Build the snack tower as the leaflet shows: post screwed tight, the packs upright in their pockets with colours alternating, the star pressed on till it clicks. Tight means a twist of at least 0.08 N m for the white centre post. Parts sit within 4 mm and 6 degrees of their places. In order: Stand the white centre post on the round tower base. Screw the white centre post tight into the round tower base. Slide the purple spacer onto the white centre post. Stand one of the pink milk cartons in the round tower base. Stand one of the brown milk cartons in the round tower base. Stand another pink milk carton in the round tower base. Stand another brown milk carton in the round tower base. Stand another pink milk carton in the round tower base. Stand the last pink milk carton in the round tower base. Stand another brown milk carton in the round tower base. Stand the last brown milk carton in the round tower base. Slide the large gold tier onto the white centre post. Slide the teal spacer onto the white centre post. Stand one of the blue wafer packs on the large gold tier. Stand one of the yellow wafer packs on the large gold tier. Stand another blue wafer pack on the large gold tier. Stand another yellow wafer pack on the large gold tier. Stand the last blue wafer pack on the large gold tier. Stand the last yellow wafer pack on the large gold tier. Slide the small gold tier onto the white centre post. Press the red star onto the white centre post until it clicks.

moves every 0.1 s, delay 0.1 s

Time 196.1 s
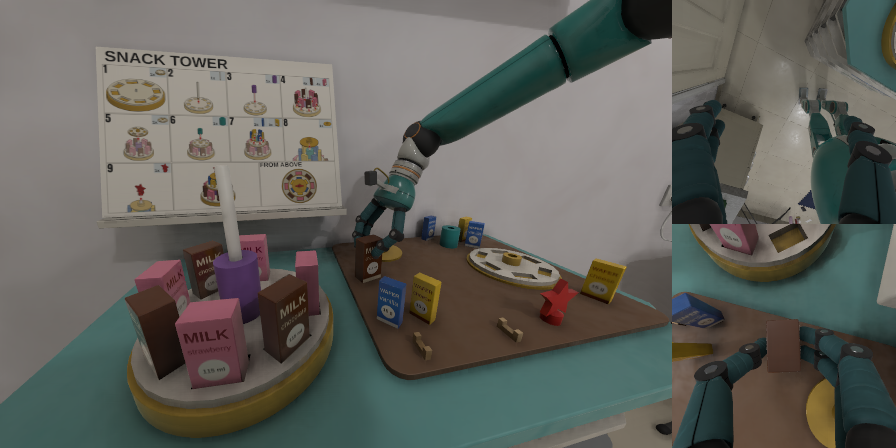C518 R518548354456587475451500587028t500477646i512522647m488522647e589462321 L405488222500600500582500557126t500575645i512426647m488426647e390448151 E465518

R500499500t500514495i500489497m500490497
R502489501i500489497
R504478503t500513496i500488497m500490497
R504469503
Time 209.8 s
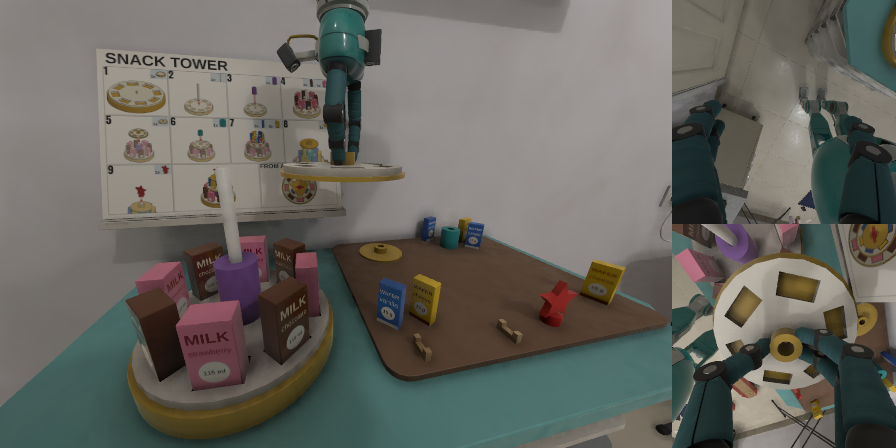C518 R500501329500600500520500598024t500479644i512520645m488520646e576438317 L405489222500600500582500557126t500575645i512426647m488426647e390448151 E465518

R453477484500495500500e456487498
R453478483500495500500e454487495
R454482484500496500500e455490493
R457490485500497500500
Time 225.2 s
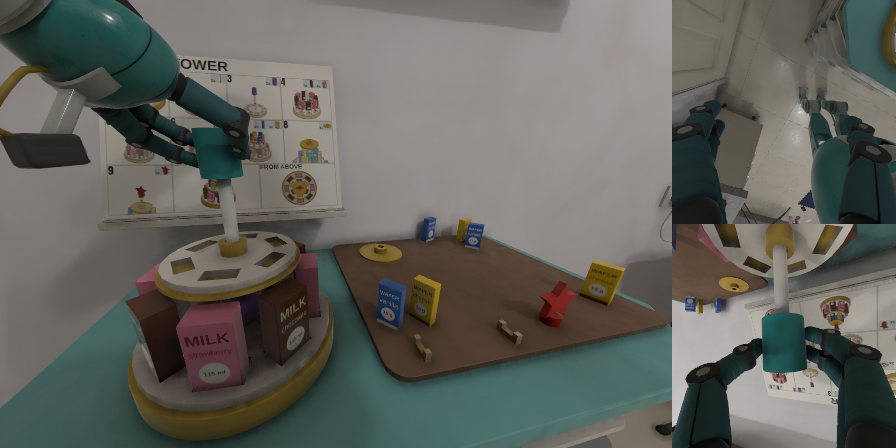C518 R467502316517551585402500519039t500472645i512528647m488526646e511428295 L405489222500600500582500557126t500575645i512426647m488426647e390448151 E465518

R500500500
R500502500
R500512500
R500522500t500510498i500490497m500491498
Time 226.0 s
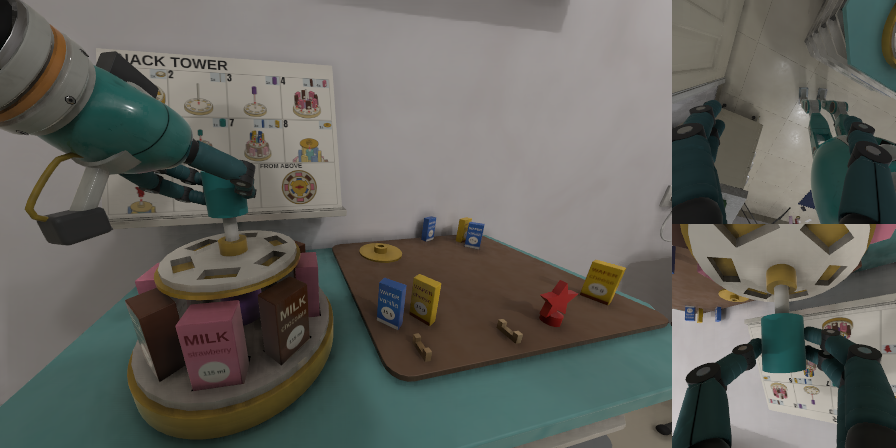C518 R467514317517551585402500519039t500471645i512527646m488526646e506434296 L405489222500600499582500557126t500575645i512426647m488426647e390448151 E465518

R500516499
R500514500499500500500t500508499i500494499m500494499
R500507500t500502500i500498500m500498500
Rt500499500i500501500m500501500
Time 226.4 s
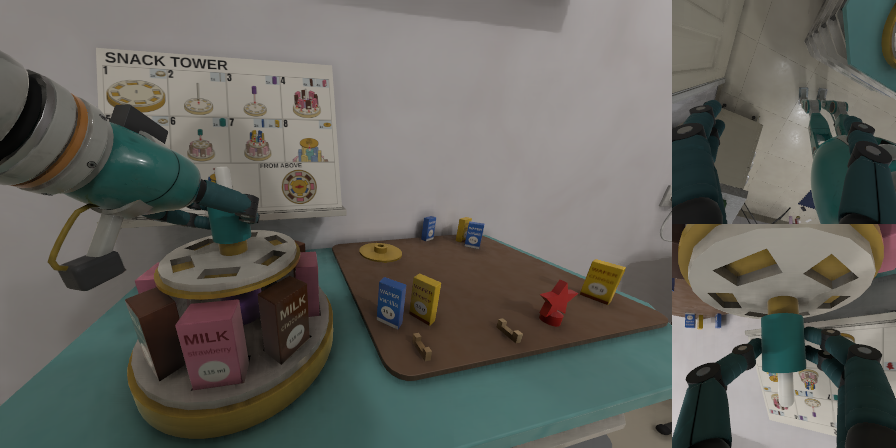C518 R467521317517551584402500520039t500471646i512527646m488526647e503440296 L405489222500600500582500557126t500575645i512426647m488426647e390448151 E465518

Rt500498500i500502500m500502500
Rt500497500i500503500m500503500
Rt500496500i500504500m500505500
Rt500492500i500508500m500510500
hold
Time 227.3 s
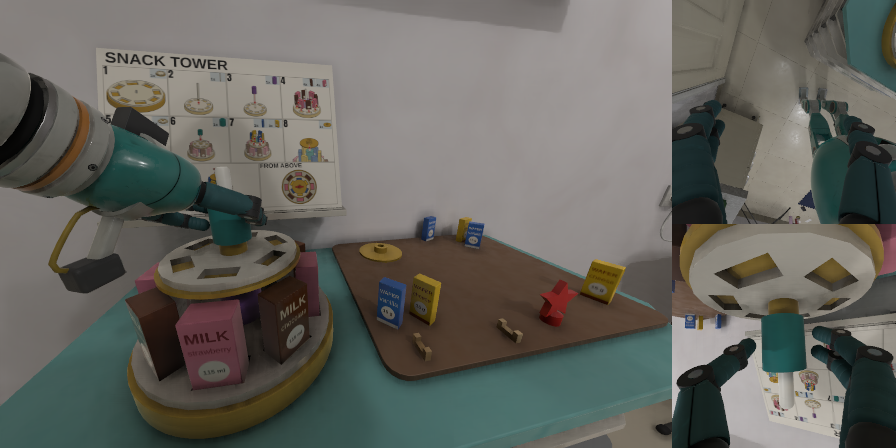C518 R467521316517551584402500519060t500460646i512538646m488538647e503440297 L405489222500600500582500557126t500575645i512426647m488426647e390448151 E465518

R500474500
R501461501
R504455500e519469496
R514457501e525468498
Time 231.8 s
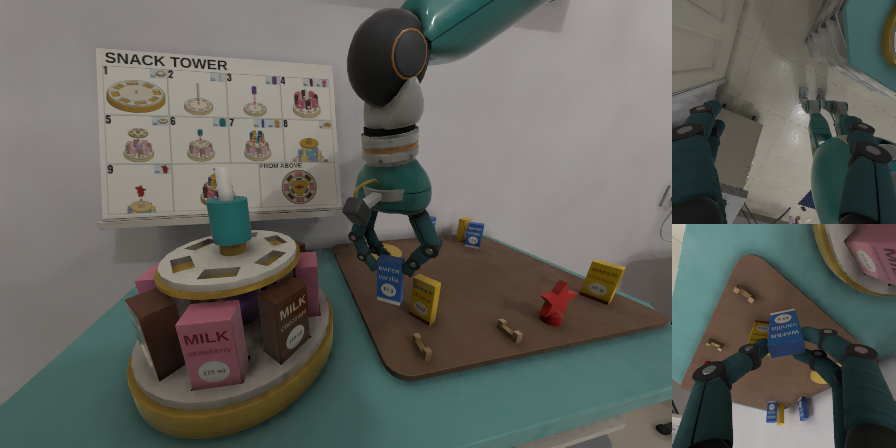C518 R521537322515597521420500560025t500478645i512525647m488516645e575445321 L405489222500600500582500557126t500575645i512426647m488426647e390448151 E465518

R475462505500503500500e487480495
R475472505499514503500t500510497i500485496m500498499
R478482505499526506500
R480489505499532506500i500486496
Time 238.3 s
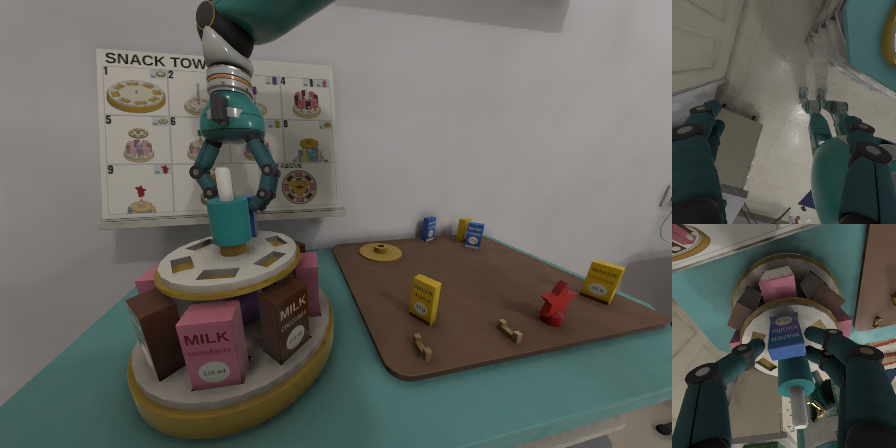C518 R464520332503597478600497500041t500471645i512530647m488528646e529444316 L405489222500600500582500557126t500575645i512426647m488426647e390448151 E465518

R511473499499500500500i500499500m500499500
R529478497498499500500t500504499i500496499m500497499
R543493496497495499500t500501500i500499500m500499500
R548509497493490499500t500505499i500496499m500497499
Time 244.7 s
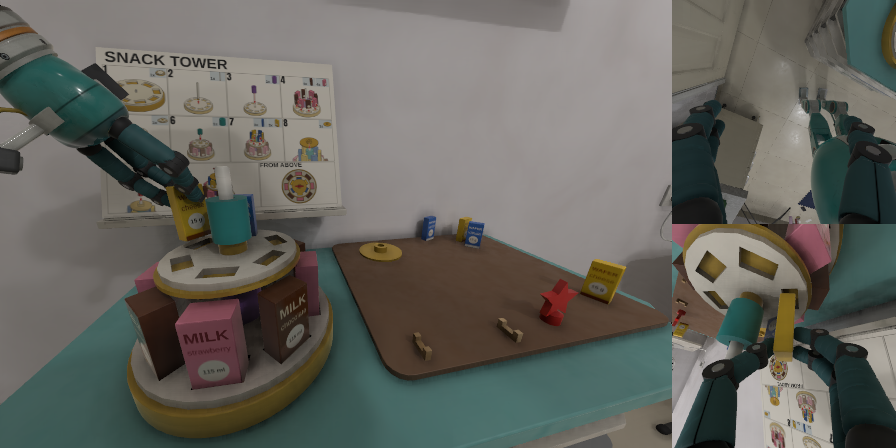C518 R452515321541577549413516547013t500486645i512517647m488515647e500448297 L405489222500600500582500557126t500575645i512426647m488426647e390448151 E465518

R500501501500499499500
R500503502501496496500
R499505503502495494500
R499505503503495494500
R497504502502496493500t500510496i500490496
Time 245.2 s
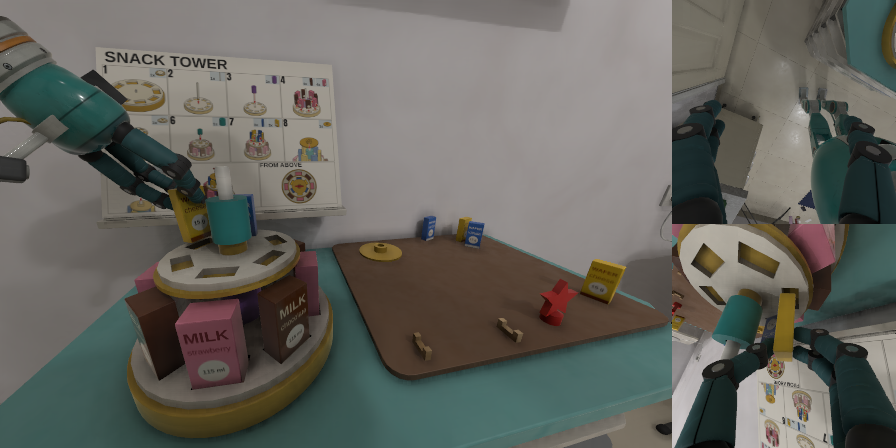C518 R452516322542574552412520544013t500486645i512517647m488515647e498449296 L405489222500600500582500557126t500575645i512426647m488426647e390448151 E465518

R495503501501498491500
R495504499501500492500
R497504499501500496500
R499503499
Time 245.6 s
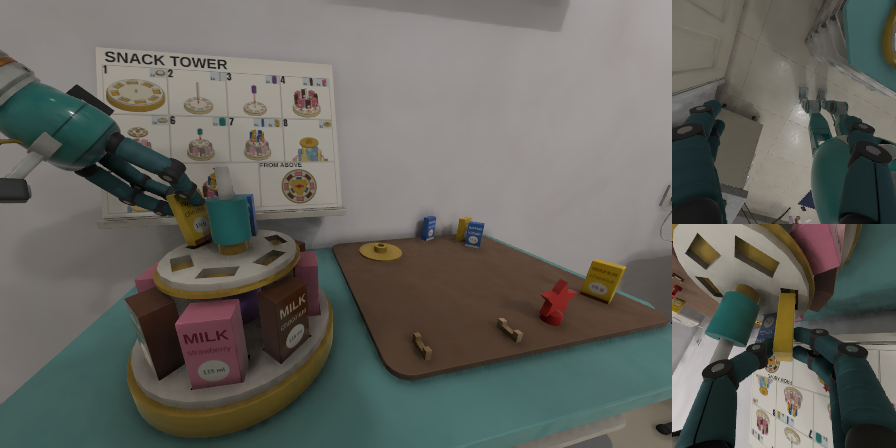C518 R451518322549568555414529541013t500485645i512516646m488515647e493455291 L405489222500600500582500557126t500575645i512426647m488426647e390448151 E465518

R498502499
R498501499500500501500
R501500500499500505500
R505500500499500509500
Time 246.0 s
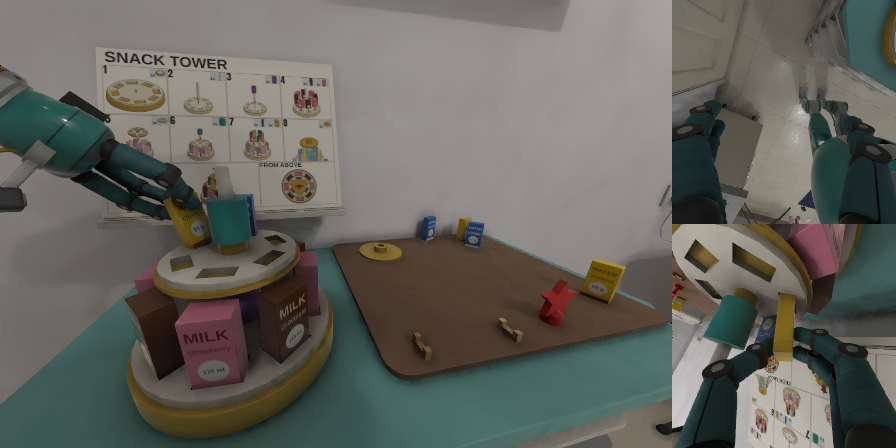C518 R450519322549567555414529541013t500485645i512516646m488515647e492456290 L405489222500600500582500557126t500575645i512426647m488426647e390448151 E465518

R507501500499500510500
R506502501499500510500e515485513
R505502501499500509500
R504502500499500506500
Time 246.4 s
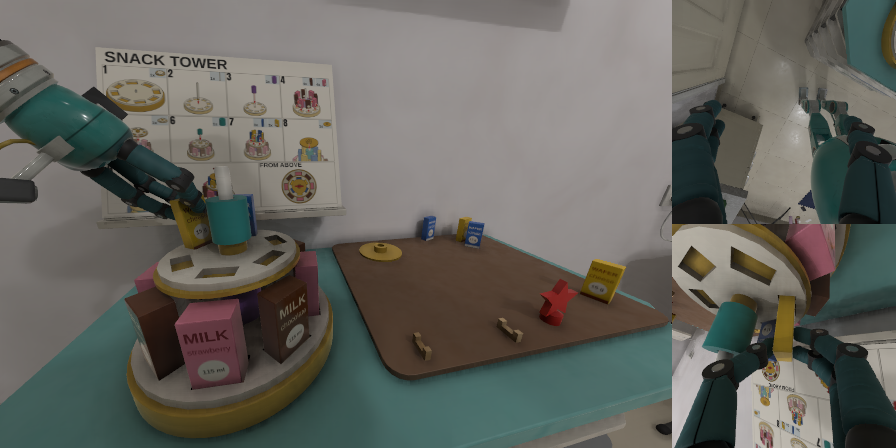C518 R452519322539574555410517541013t500485645i512516646m488515647e499450296 L405489222500600500582500557126t500575645i512426647m488426647e390448151 E465518

R503504500
R502504501
hold
hold
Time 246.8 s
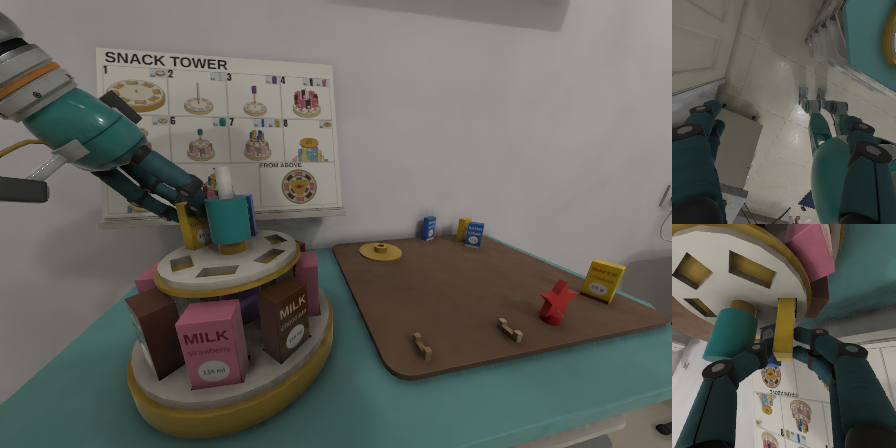C518 R453521322535577554409513540013t500485645i512516646m488515647e502448299 L405489222500600500582500557126t500575645i512426647m488426647e390448151 E465518

R500501500
hold
Rt500505498i500495498m500495498
Rt500499500i500500501m500499500
Rt500499500i500501500m500501500
Rt500498500i500503500m500503500
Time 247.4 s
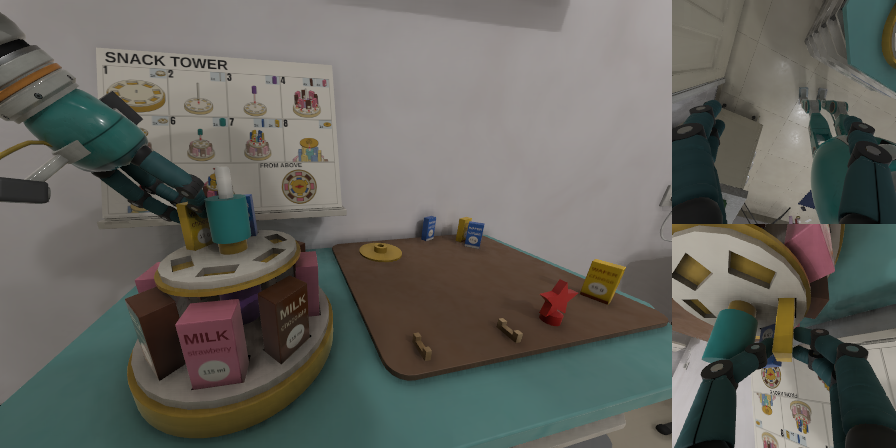C518 R453521322535577554410513541016t500484645i512517647m488516647e502448299 L405489222500600500582500557126t500575645i512426647m488426647e390448151 E465518

Rt500497500i500504500m500504500
Ri500503500
Rt500497500i500501500
hold
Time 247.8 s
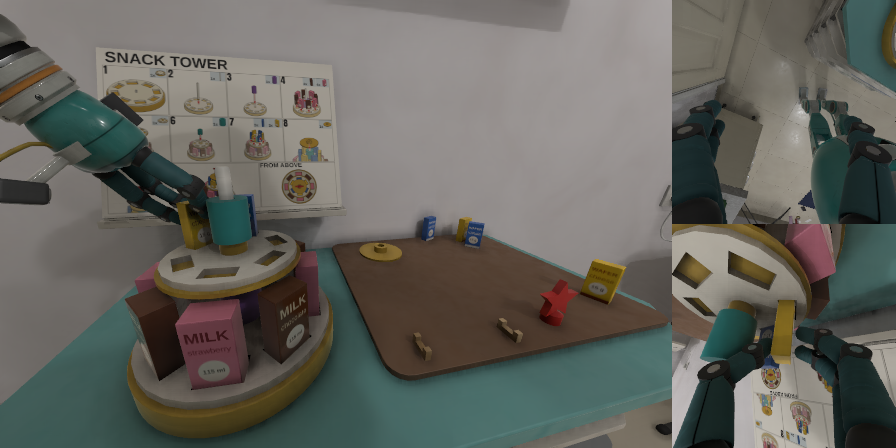C518 R453521322535577554410513541022t500481645i512521647m488519647e502448299 L405489222500600500582500557126t500575645i512426647m488426647e390448151 E465518

R500492500
R501478500t500499500
R509469505499498501500t500492500i500507500m500508500
R523469513497494502500t500486500i500513500m500514500
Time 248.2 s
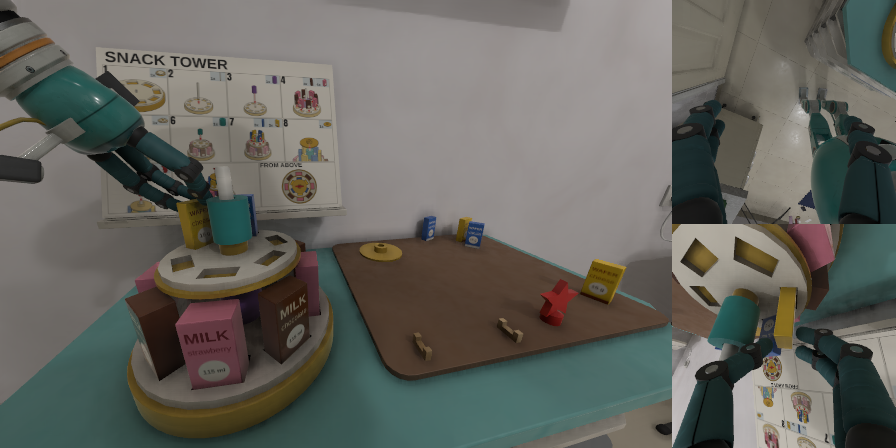C518 R454515322535577554409513540024t500479645i512521647m488520647e503446299 L405489222500600500582500557126t500575645i512426647m488426647e390448151 E465518

R537479521495490501500e548471524
R548494523495489501500t500488501
R551504522496489502500t500495501
R551509520496491501500t500499500
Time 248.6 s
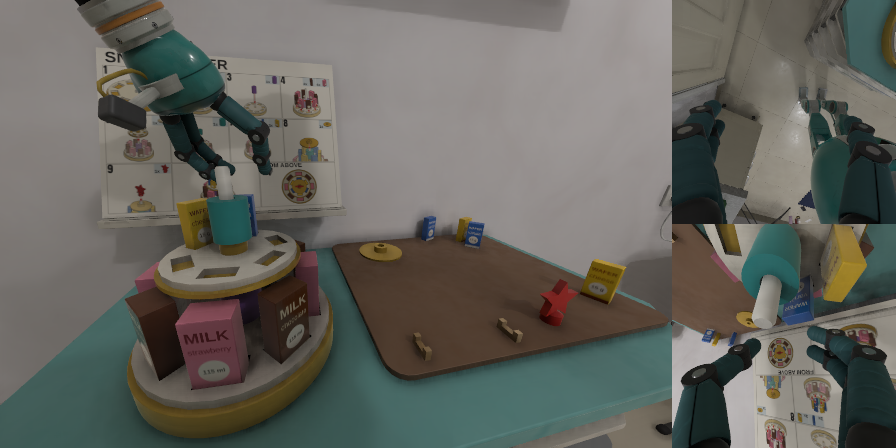C518 R471508331525581554404512525051t500465646i512533647m488533647e522435308 L405489222500600500582500557126t500575645i512426647m488426647e390448151 E465518

R550512521497492501500e557498518
R550513522497492501500e556500513
R549513524497492501500
R548514526497492501500
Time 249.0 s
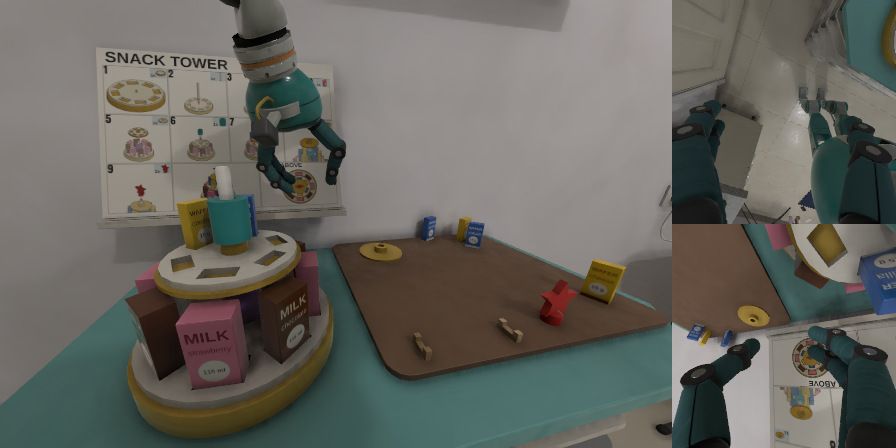C518 R493513341516584553401511512051t500465645i512534647m488534647e548433317 L405489222500600500582500557126t500575645i512426647m488426647e390448151 E465518

R546514529498491501500
R544514531498491501500
R543514533498491501500e551510494
R541514535498490501500
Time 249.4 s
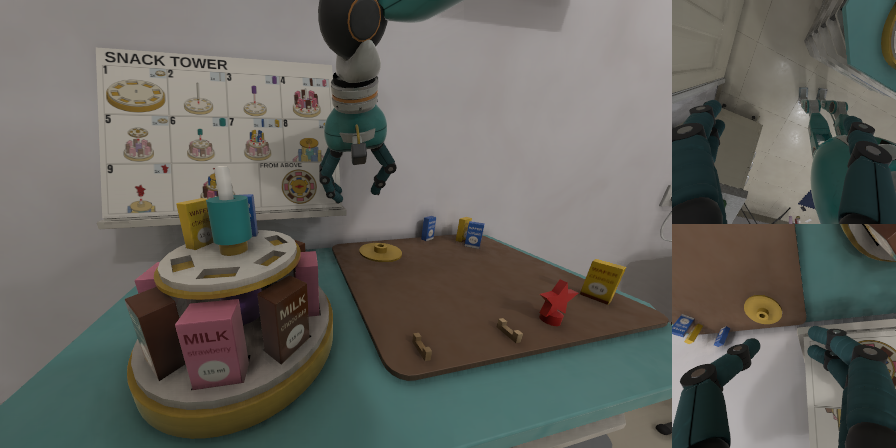C518 R512519354507586551400509498051t500465645i512534647m488534647e574439319 L405489222500600500582500557126t500575645i512426647m488426647e390448151 E465518

R540514536498489502500
R540515536498490502500
R541515537499490501500
R540515536499489501500
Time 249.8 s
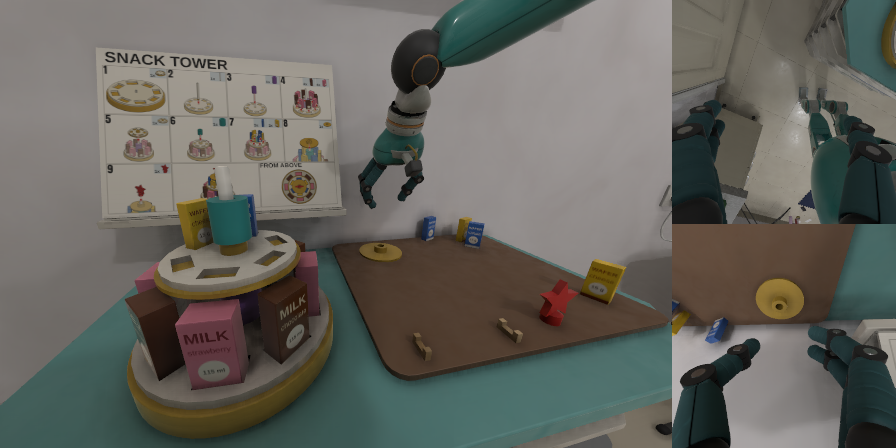C518 R530526370497587549402507482051t500465645i512534647m488534647e593444314 L405489222500600500582500557126t500575645i512426647m488426647e390448151 E465518

R540515536499489502500
R540515536500490502500e514508493
R540515537500490502500e508506497
R540514537500489502500
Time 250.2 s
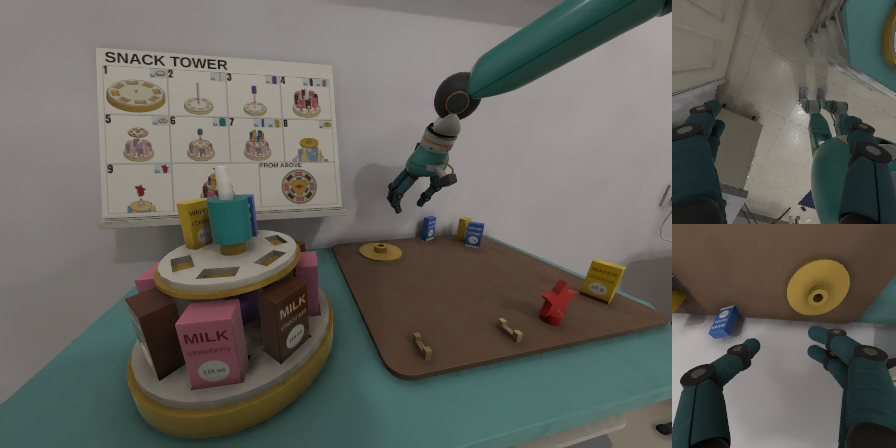C518 R547533386487588546406504467051t500465645i512534647m488534647e602449311 L405489222500600500582500557126t500575645i512426647m488426647e390448151 E465518

R540514536500489502500
R539513536501489502500
R534512532501490502500
R528511526501492501500
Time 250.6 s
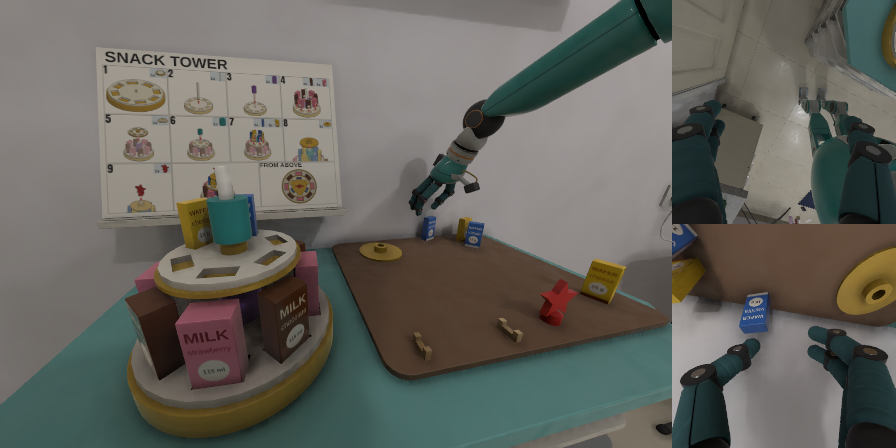C518 R564539402477587544412500453051t500465645i512534647m488534647e602455312 L405489222500600500582500557126t500575645i512426647m488426647e390448151 E465518

R519508518501495501500
R508503508
R502500502500499500500
hold
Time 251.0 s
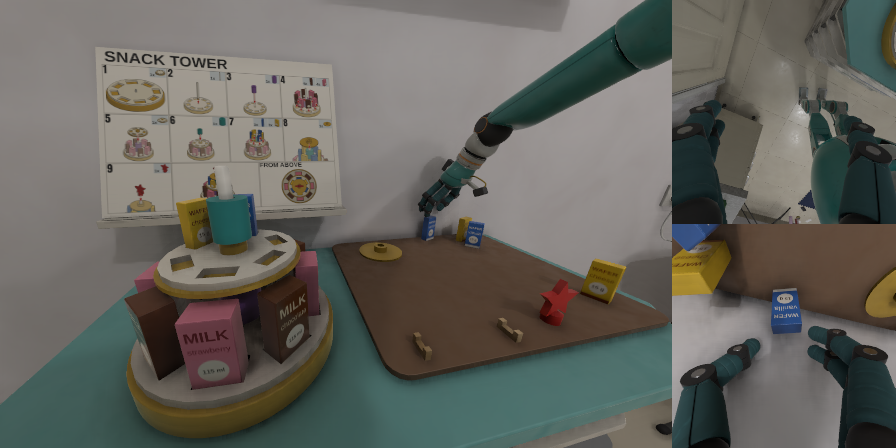C518 R571541408473586543415499447051t500465645i512534647m488534647e600462315 L405489222500600500582500557126t500575645i512426647m488426647e390448151 E465518

hold
R497506501500499500500
R495512501500498500500t500503500i500497500m500497500
R496515501500498500500t500504499i500497499m500497499
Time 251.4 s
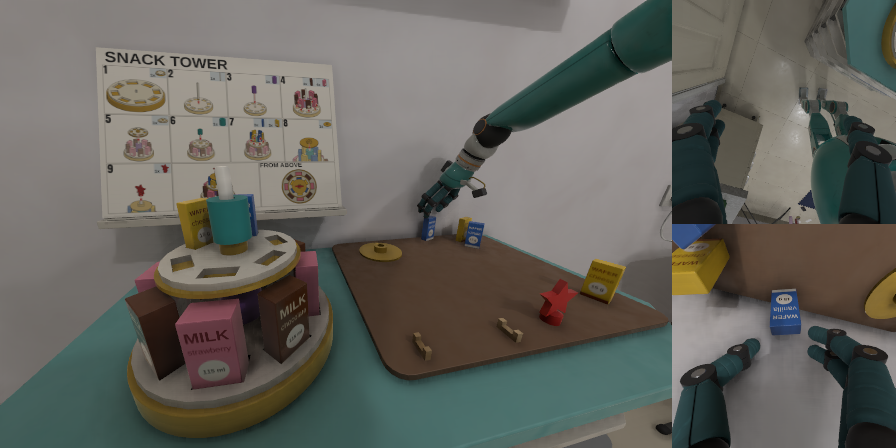C518 R570543408472586542416499446051t500465645i512534647m488534647e600463316 L405489222500600500582500557126t500575645i512426647m488426647e390448151 E465518

R499514501t500503500i500497500m500497500
R500513500t500504499i500497499m500497499
R500511499t500499500i500500501m500500501
R500506500t500499500m500500501
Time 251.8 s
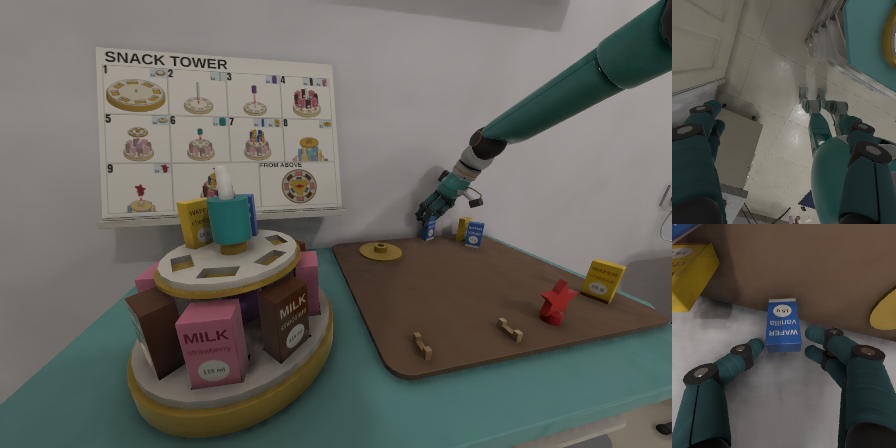C518 R569549408472586542417499445043t500470645i512530646m488530646e598466317 L405489222500600500582500557126t500575645i512426647m488426647e390448151 E465518

Rt500499501m500501500
Rm500500499
Rt500503500i500495499m500495499
Rt500511500i500494499m500489500
Rt500505500i500494499
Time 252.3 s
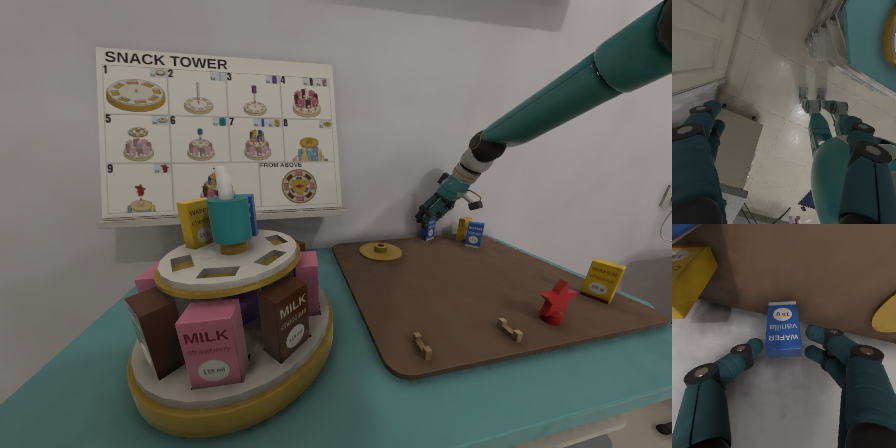C518 R570550408472586542417499445044t500469646i512530647m488530646e598467317 L405489222500600500582500557126t500575645i512426647m488426647e390448151 E465518

Rt500505500i500495500m500495500
Rt500501500i500500501m500499500
Rt500506498i500498499m500498499
Rt500509497i500495498m500495498
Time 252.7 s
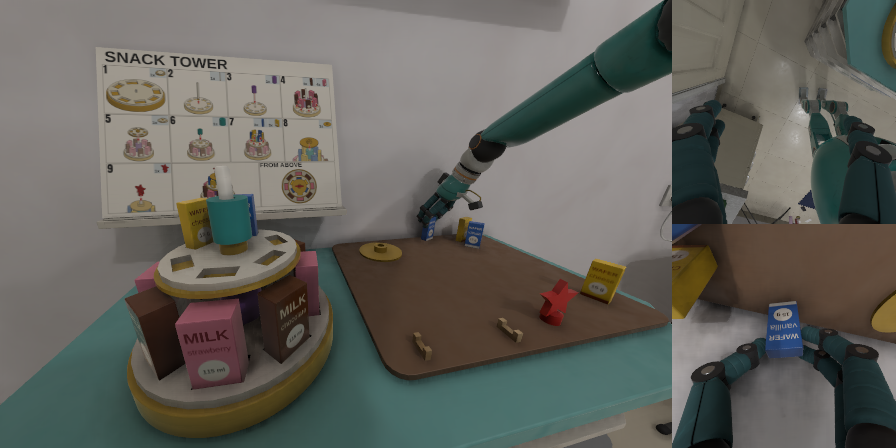C518 R569550408472586542417499445032t500475646i512526647m488522647e598467317 L405489222500600500582500557126t500575645i512426647m488426647e390448151 E465518

Rt500511497i500492498m500493498
R499498499i500491497
R496490495t500509497i500489497
R490481488t500509497i500487497m500497499
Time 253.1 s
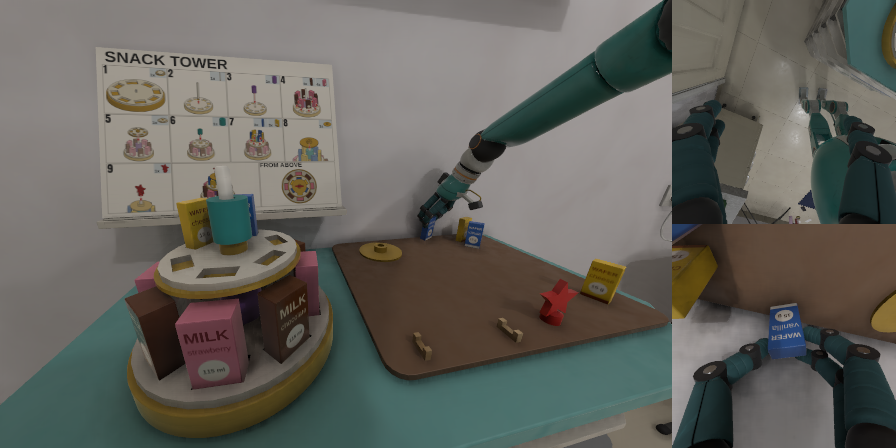C518 R569550408472586542417499445026t500479645i512527646m488517645e598467317 L405489222500600500582500557126t500575645i512426647m488426647e390448151 E465518

R479480477500497499500
R470484467499494499500t500510497
R466485463499493500500i500487497m500498500
R465485462499492500500e511483489
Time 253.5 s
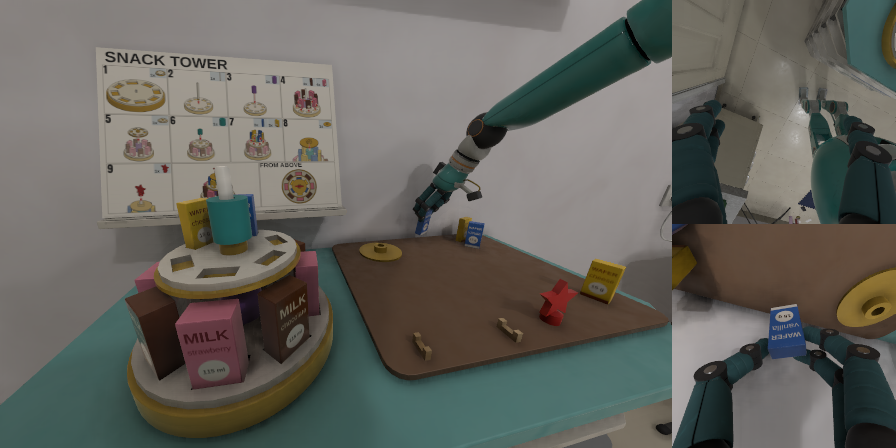C518 R561542399471587540419500441025t500479645i512526646m488516645e603458313 L405489222500600500582500557126t500575645i512426647m488426647e390448151 E465518

R465486462499492500500e508487489
R465486462499493500500e506491491
R466486462499493500500e505492493
R465486462499492500500
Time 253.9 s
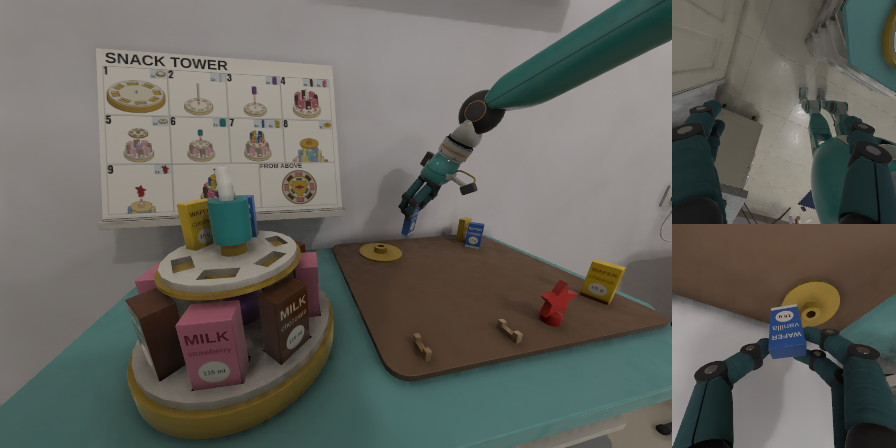C518 R546536382467587536426500433024t500480645i512527647m488516645e608453308 L405489222500600500582500557126t500575645i512426647m488426647e390448151 E465518

R465484462500492500500
R465486462499492500500
R465486462499493500500
R465486462500493500500t500508497i500486496m500499500
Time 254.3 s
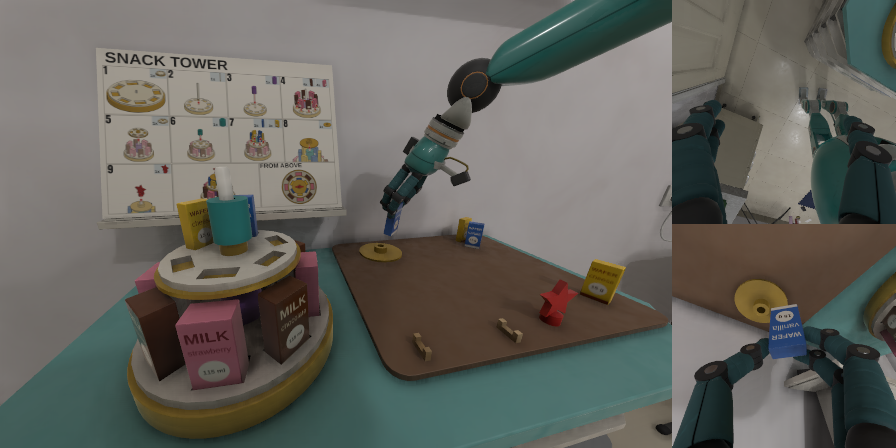C518 R530529365463587532434500425024t500480645i512527647m488516645e609450306 L405489222500600500582500557126t500575645i512426647m488426647e390448151 E465518

R466486462500492501500
R466485463499492501500
R465485463499493500500e484492508
R465486462500493500500e481489509
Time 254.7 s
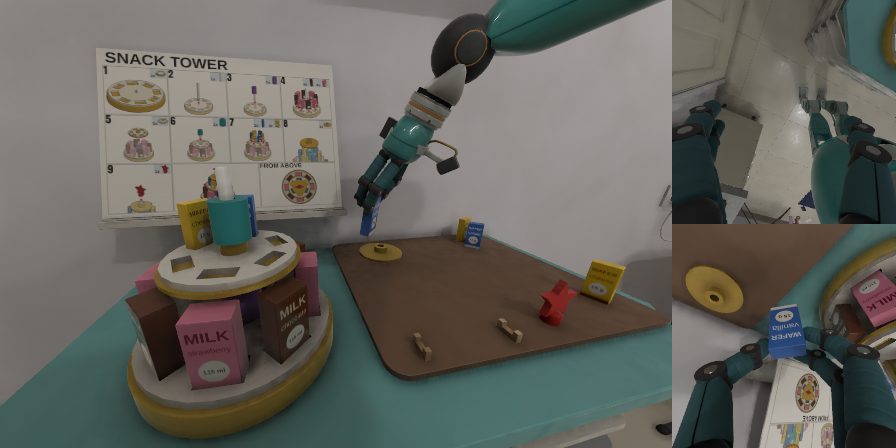C518 R515523348460587528443500418024t500479645i512526647m488516645e606449308 L405489222500600500582500557126t500575645i512426647m488426647e390448151 E465518

R465486462500492501500
R466486462500492501500
R466486462500493501500
R465485463500493501500e470487510
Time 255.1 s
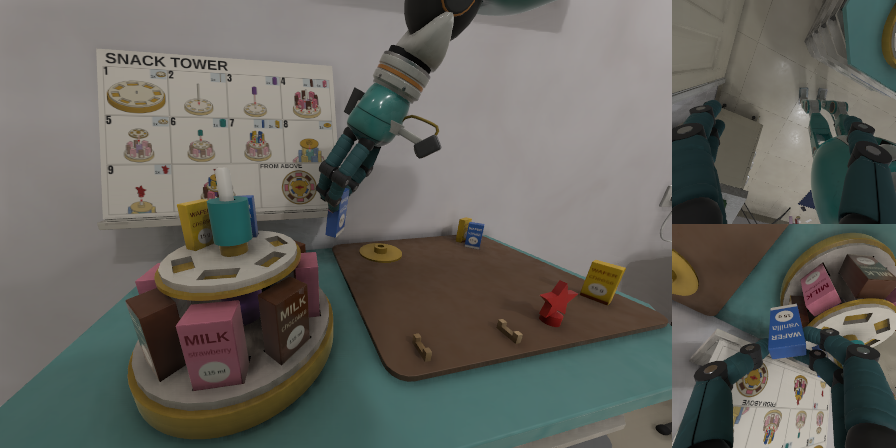C518 R500517331456587523453500412024t500479645i512526646m488516645e597445312 L405489222500600500582500557126t500575645i512426647m488426647e390448151 E465518

R465486463500493500500
R468490465500494500500
R478502476500496501500
R488513487
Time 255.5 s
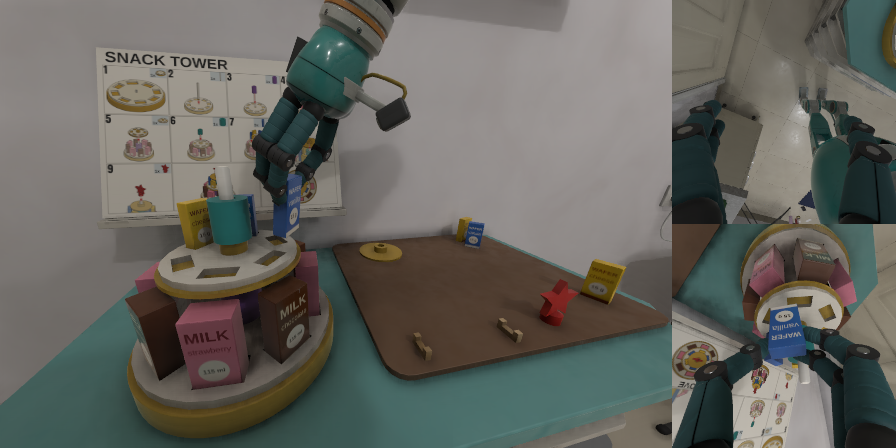C518 R485511315454587520461500408024t500479645i512526646m488516645e583439316 L405489222500600500582500557126t500575645i512426647m488426647e390448151 E465518

R496512495
R499505499
hold
hold
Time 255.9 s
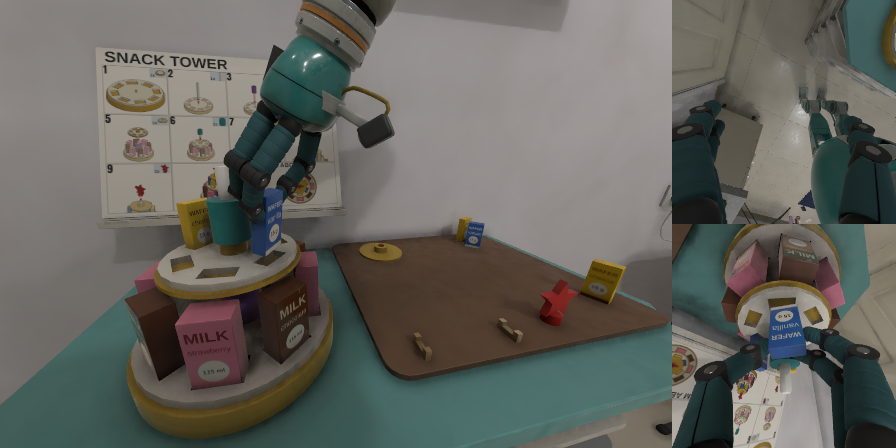C518 R482515311453586519463500407024t500479645i512526646m488516645e578440318 L405489222500600500582500557126t500575645i512426647m488426647e390448151 E465518

hold
R500500502498502498500t500509497i500486496m500501500
R499500503497504496500
R497499503496505494500
